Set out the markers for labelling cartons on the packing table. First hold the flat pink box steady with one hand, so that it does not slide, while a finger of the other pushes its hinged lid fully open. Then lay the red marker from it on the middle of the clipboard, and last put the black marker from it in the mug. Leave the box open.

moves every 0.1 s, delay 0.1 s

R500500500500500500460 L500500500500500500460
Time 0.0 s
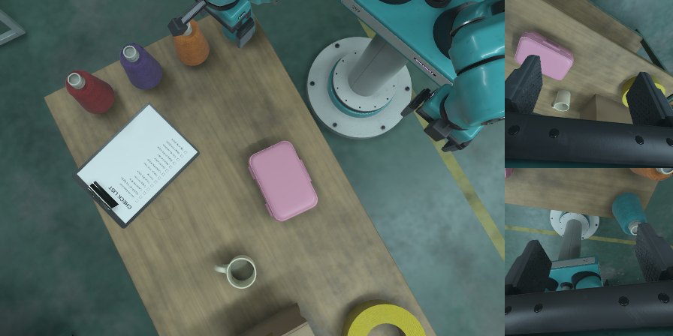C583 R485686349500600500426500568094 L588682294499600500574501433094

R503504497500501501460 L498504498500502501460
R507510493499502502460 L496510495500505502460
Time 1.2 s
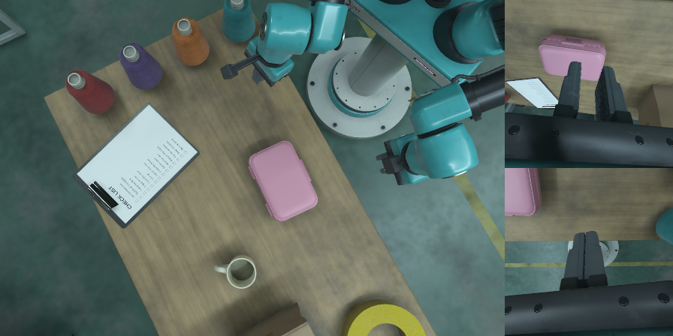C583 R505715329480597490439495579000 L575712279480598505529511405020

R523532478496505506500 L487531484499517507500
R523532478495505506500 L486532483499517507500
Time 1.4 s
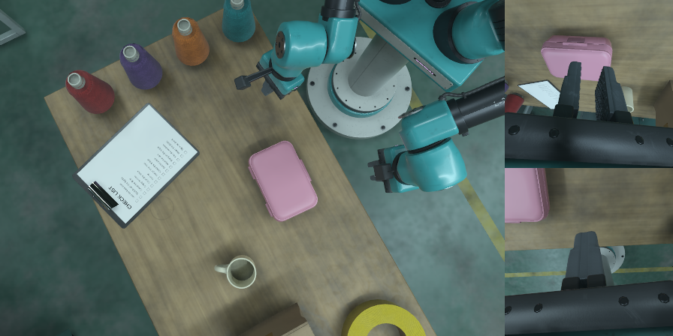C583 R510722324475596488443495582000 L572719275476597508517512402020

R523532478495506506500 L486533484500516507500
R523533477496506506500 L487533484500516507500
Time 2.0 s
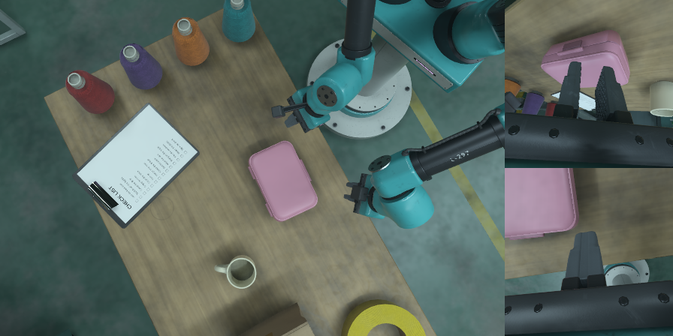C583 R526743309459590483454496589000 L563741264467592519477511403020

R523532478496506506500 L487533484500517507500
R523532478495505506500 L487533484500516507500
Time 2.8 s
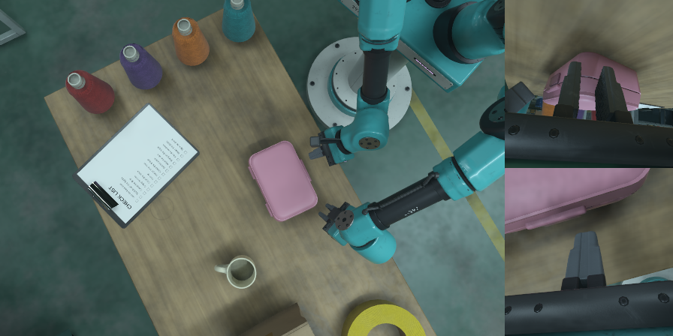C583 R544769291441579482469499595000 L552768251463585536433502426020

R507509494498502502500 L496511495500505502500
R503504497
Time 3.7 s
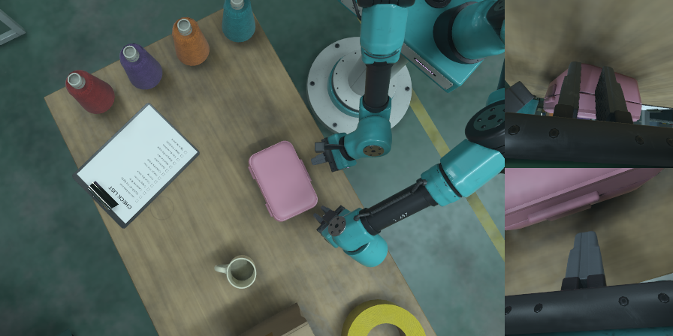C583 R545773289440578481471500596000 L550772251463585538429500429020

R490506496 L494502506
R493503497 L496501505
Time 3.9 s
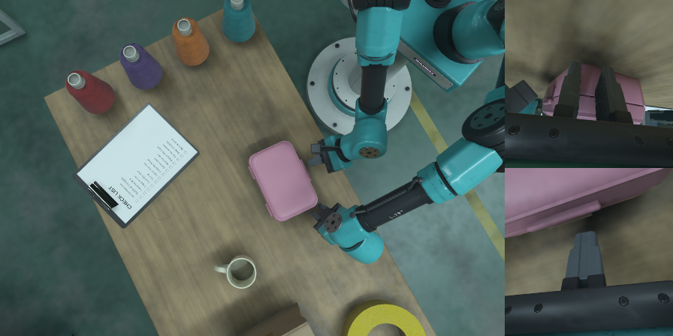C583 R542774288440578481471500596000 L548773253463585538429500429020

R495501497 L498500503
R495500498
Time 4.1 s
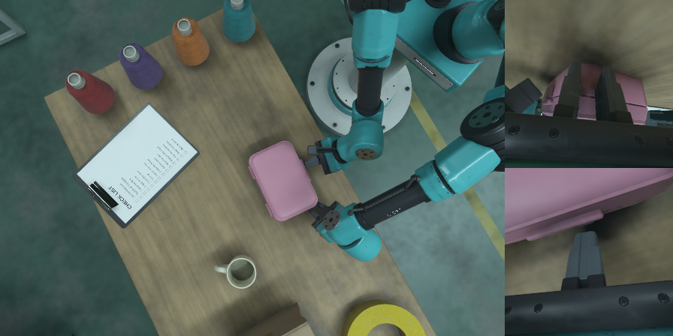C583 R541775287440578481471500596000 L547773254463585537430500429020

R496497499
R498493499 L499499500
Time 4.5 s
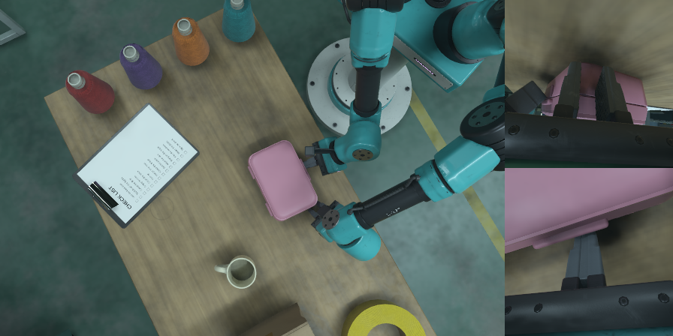C583 R539774287440578481471500596000 L546773254463585538430500429020

R499487500 L500498501
R499488499 L500497500
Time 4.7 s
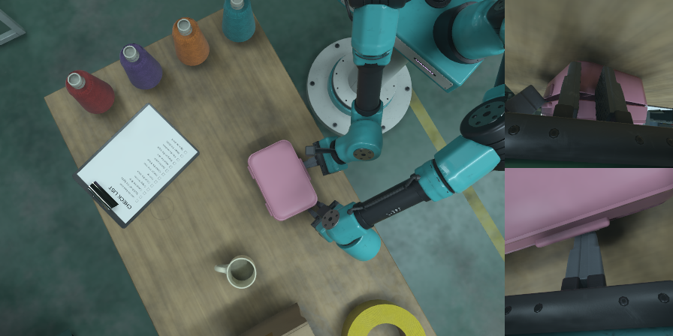C583 R539771286440578481471500596000 L546772254463585538430500429020

R499493499 L500495500
R499497500 L499493500
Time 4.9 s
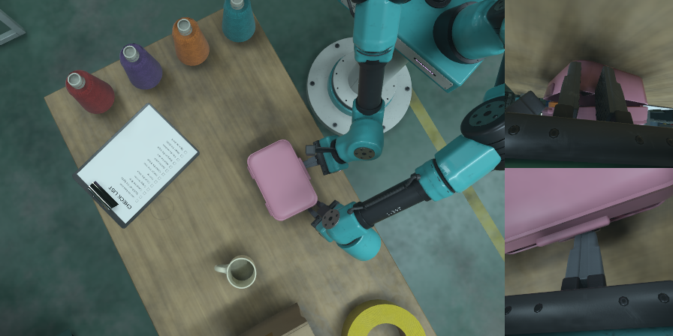C583 R539768286440578481471500596000 L546772254463585538430500429020

L497495502
L496498504
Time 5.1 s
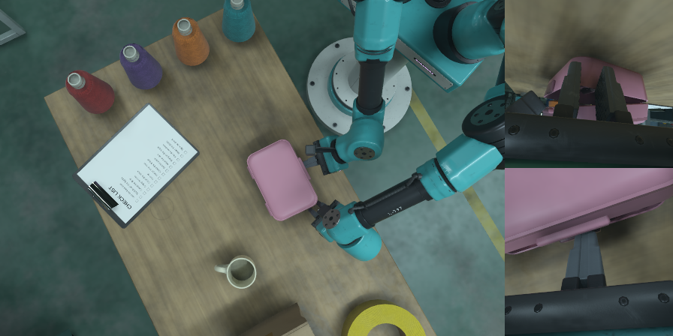C583 R539767286440578481471500596000 L546770254463585538429500429020

L497503504
L499506501
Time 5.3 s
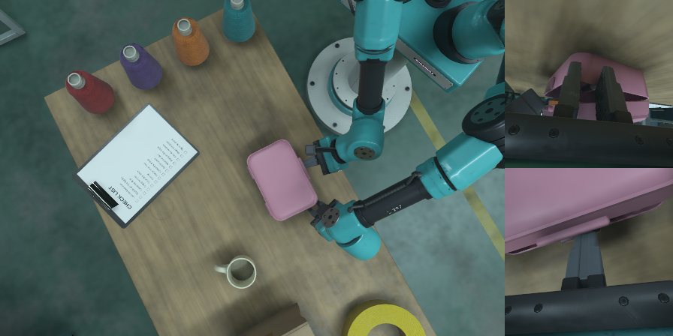C583 R539768286440578481471500596000 L545770255463585538429500429020

L500506500
hold
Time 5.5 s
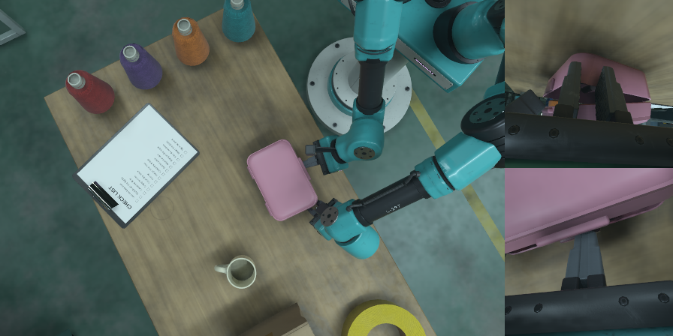C583 R539768286440578481471500596000 L545771255463585538429500429020

hold
R497492498
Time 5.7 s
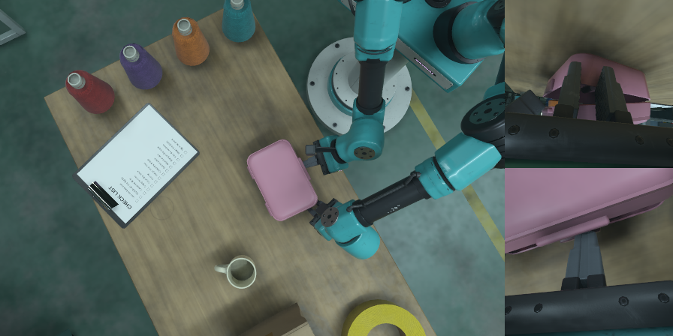C583 R539768286440578481471500596000 L545771255462585538430500429020

R493482496
R486472493
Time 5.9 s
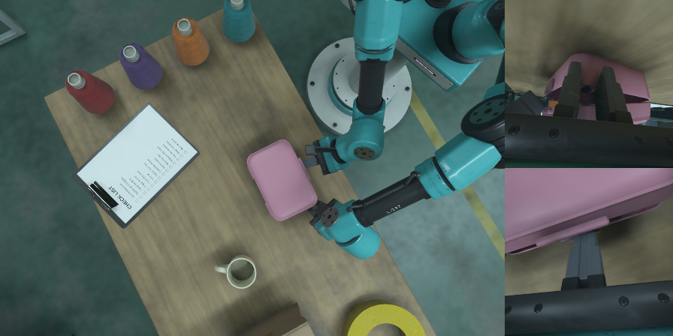C583 R538766286440578481471500596000 L545771255462584538430500429020

R480468491
R474469488
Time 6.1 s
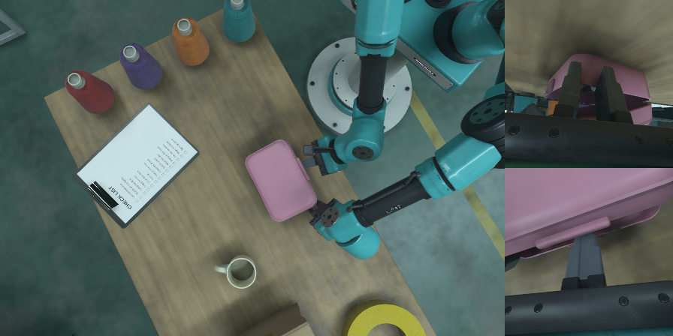C583 R536760285440578481471500596000 L545771255462584538430500429020

R469472485
R466477484
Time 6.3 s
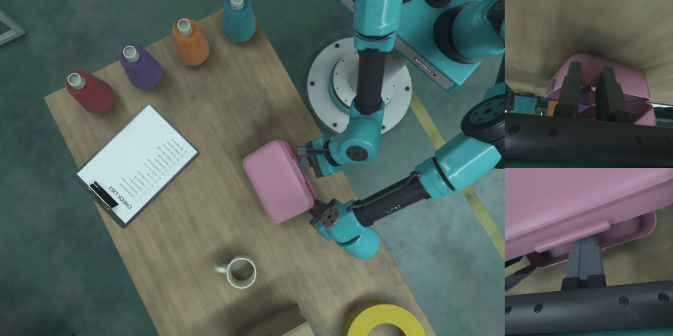C583 R530753282440578481471500596000 L545771255462584538430500429020

R463481483
R461487482
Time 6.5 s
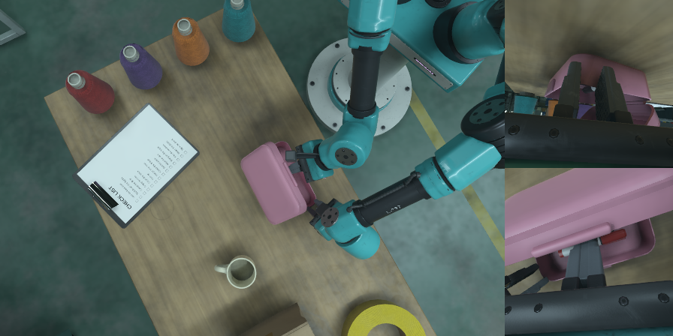C583 R523748279440578481471500596000 L545771255462584538430500429020

R461493482500500500500
R464499483
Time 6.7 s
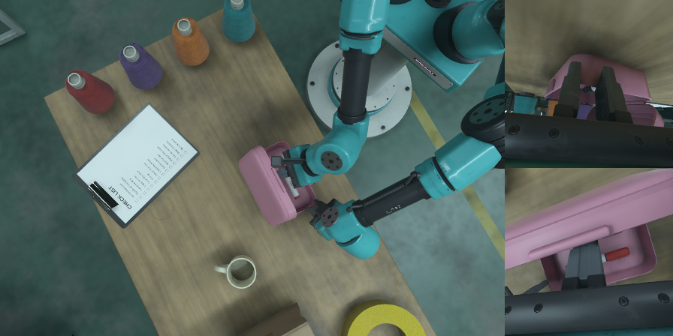C583 R514745275440578481471500596000 L545771255462584538430500429020

R468505485
R474506488
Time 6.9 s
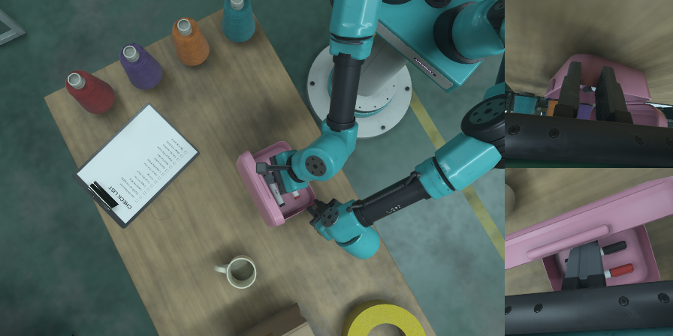C583 R506744271440578481471500596000 L545771255462584538430500429020

R481503491
R490501495
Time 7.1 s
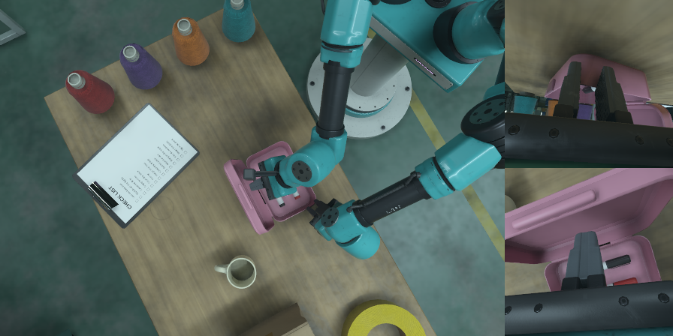C583 R500745268440578482471500596000 L545771255462584538430500429020

hold
hold
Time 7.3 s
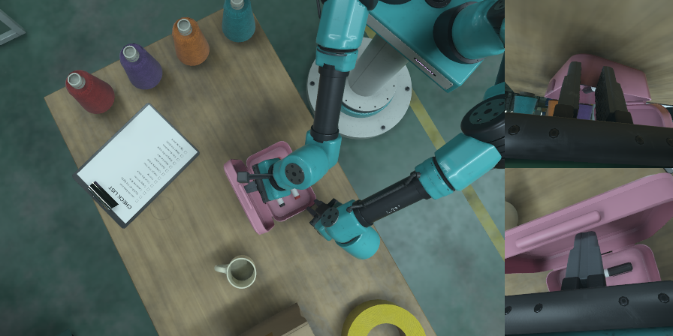C583 R497745267440578481471500596000 L545771255462584538430500429020

R509501504500500500534 L501495500500500499515
R517501508500501500500 L501487498499500499500
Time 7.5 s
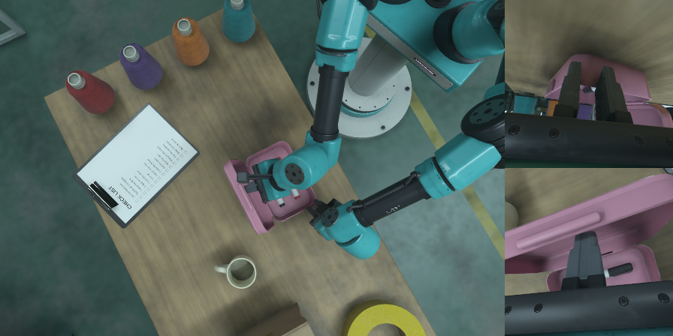C583 R497745267440578481471500596000 L545771255462584538430500429020

R520502508500506500500 L503479490497500499500
R519505507499512500500 L505477479496499499500
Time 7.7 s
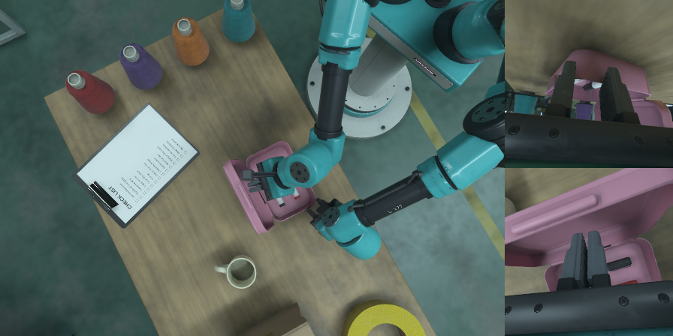C583 R501746269440578482471500596008 L545768255462585537430500429034

R517508505499516500500 L507479465494498498500
R515508502499518499500 L509483455492497497500
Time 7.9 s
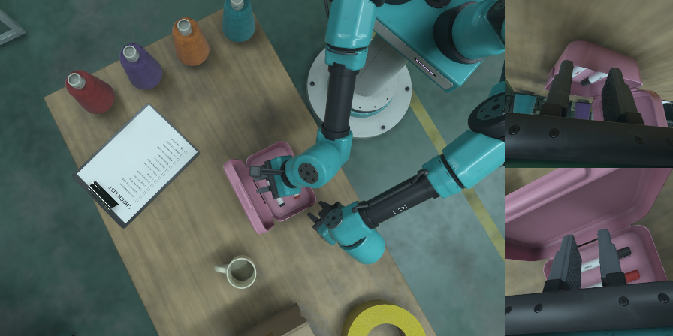C583 R505747270438578486480501598026 L546763251463586534430498429035

R513509501499518499500 L509486452490496497500
R512509500499519500500 L510485451490496497500
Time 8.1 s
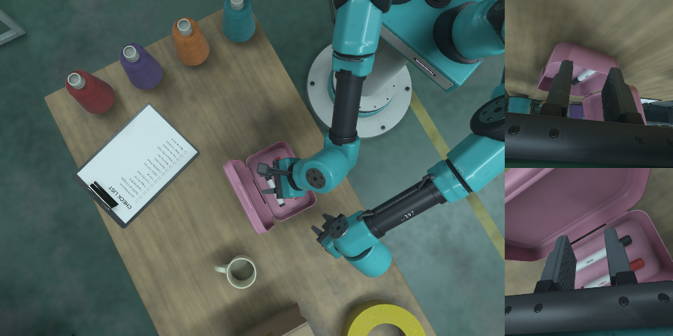C583 R508749271438578494493502600034 L548759241464589529431496427035

R511509500499519500500 L510486451490496497500
R511509500499519499500 L510487452490496498500
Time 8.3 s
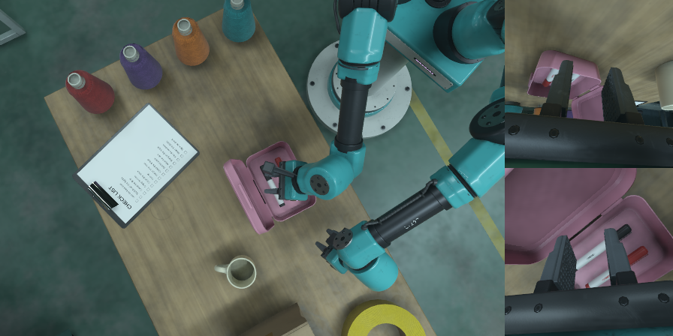C583 R511750271437578502507503600034 L550756230465591521433492426035

R511508500499518499500 L508488459491497498500
R512509499499519499500 L507489463493497498500
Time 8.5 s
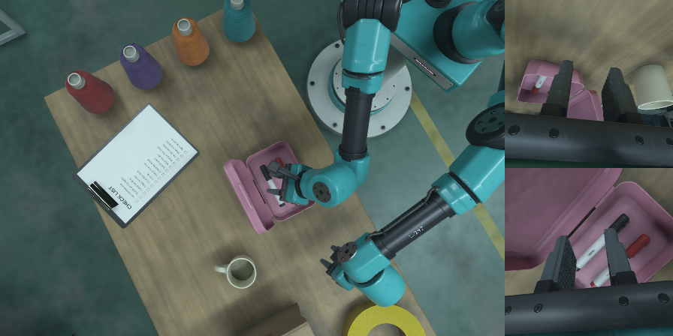C583 R513752271439578510522504598034 L553753220467593513435487425035

R511508500499519500500 L504492473495498499500
R511509500499518500500 L503495482496499499500
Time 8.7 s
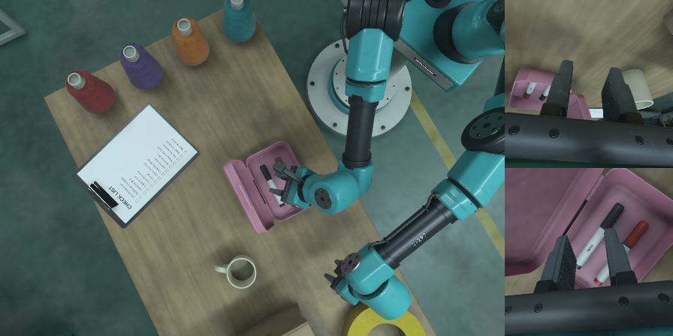C583 R516754271442579518536505593034 L554750211468594507437484424035

R511509500499518500500 L502498491
R512509499499519499500
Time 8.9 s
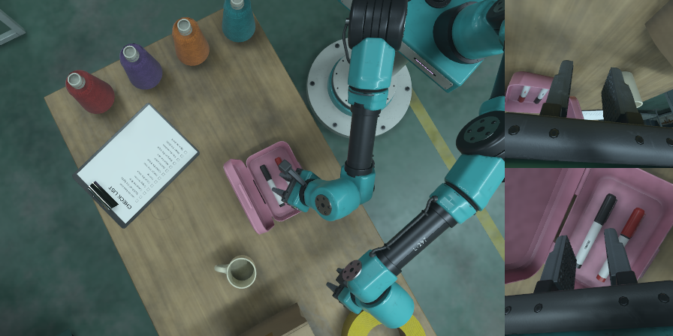C583 R519756271445579526548505587034 L555749207469595504437483424035

R512509499498518499500
R512509499498518500500
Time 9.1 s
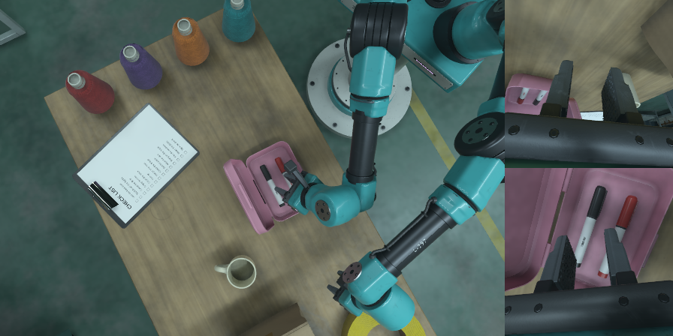C583 R522759271451580534563506577034 L555749206469595504437483424035

R512508500499519500500
R512508500499518499500
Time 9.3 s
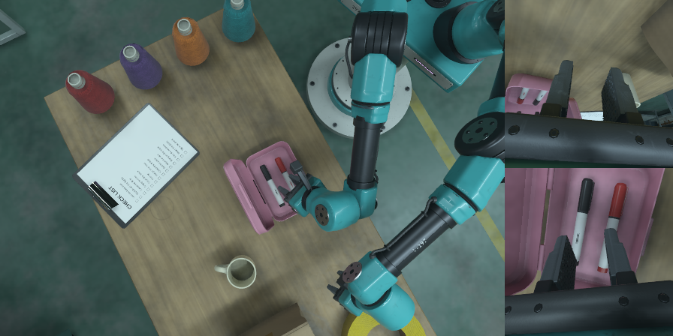C583 R525761271456581540574507567034 L555749206469595504437482424035

R510508499499516499500
R509507499499514500500
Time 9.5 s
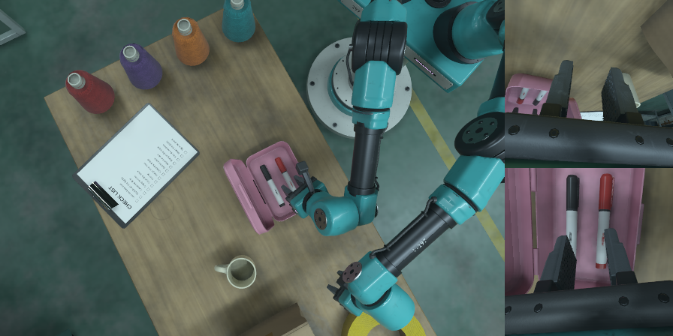C583 R527762271461581543580507559034 L555749206469595504437482424035

R507506500500511500500
R505504499500508499500
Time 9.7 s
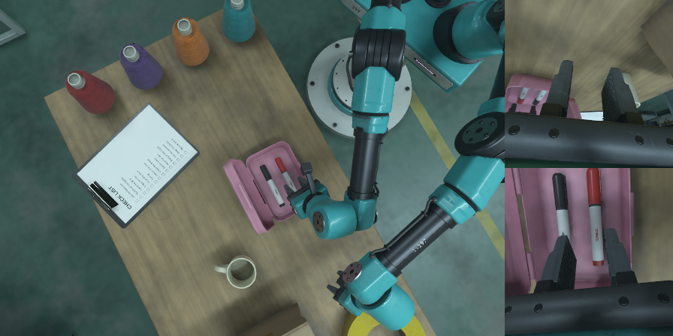C583 R529763270466581547586507550034 L555749206469595504437482424035

hold
R501500500
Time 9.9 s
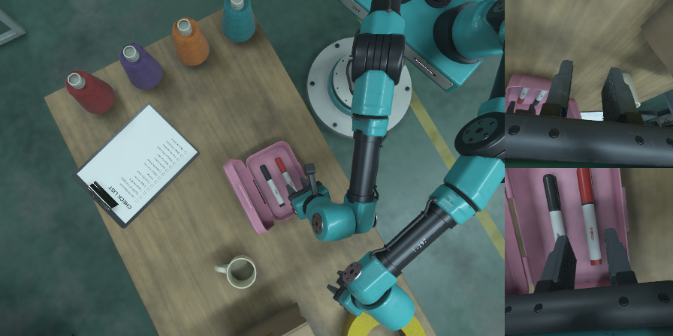C583 R530764270469582549589507544034 L555749206469595504437482424035

hold
hold
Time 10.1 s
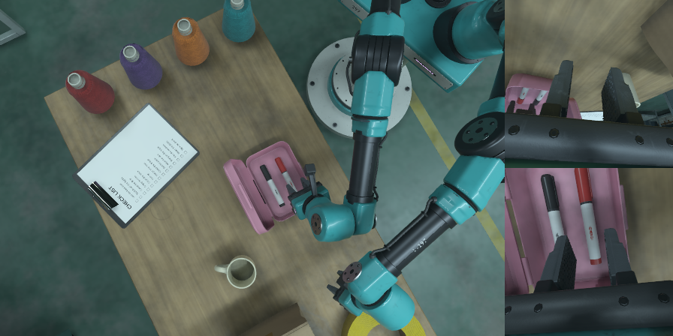C583 R530764270470582549590507544034 L555749206469595504437482424035

R500508500
R500517500500499500500
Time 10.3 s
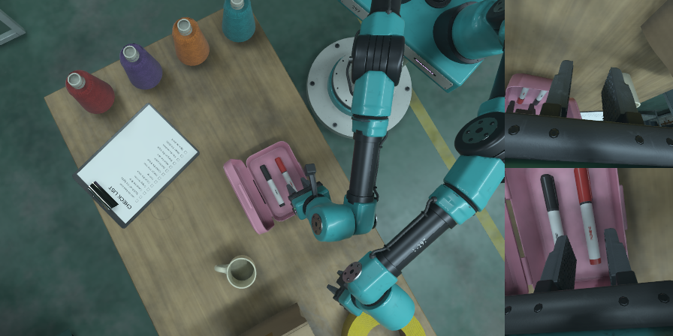C583 R530764270470582549590507544034 L555749206469595504437482424035

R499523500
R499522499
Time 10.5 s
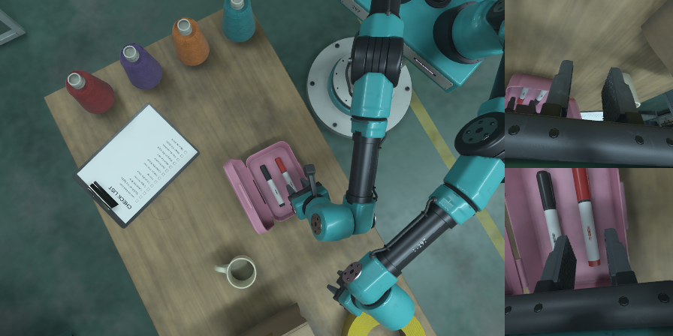C583 R530768270470582549589507544034 L555749206469595504437482424035

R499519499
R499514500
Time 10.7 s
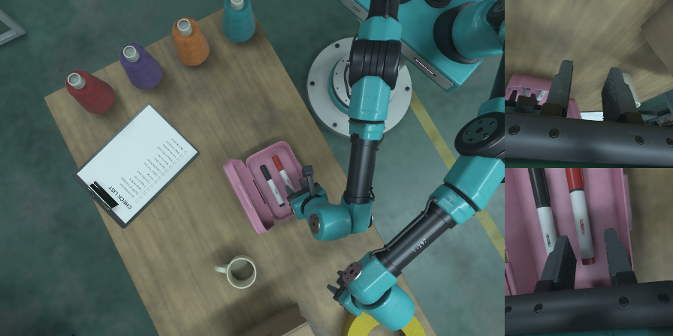C583 R530773270470582549589507544034 L555749206469595504437482424035

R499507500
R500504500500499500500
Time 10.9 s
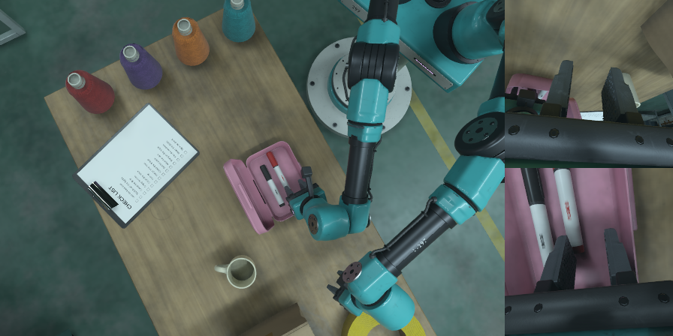C583 R529776270469582549589507544034 L555749206469595504437482424035

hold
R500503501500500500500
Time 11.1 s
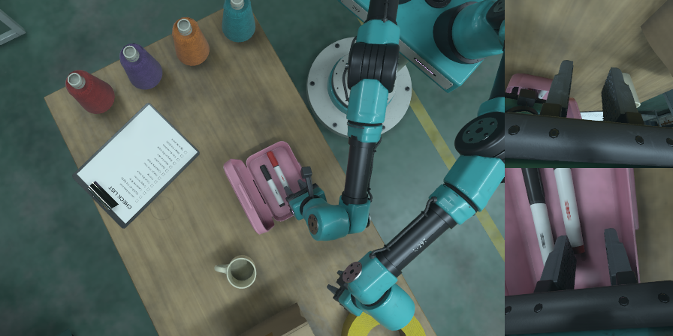C583 R529776270469582549589507545034 L555749206469595504437482424035

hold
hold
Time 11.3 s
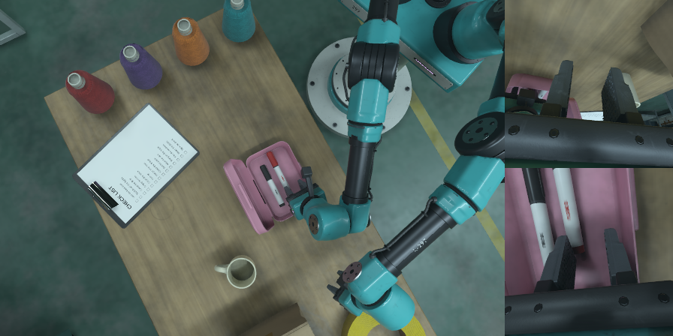C583 R529776270468582548589508545034 L555749206469595504437482424035

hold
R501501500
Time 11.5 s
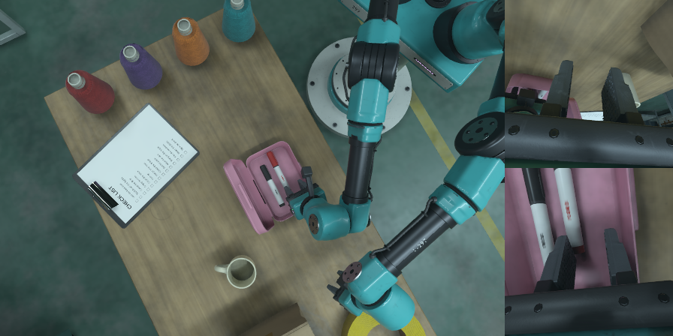C583 R529776270468582548589508545034 L555749206469595504437482424035

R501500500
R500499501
